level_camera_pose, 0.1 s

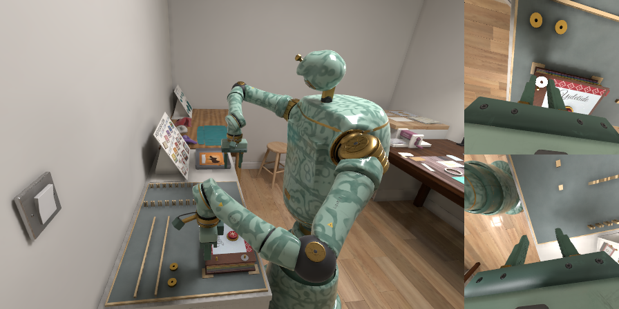R 27 492 946, 0 100 0, -99 0 -13, 54. L -47 572 520, -1 100 0, -13 0 99, 23. Base. Camera 1462, 2 42 91, 100 -5 0
R507623487500600500401500487054 L488643380499600500487500599023 B500500500

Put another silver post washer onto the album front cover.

L490644380500600500487500599013
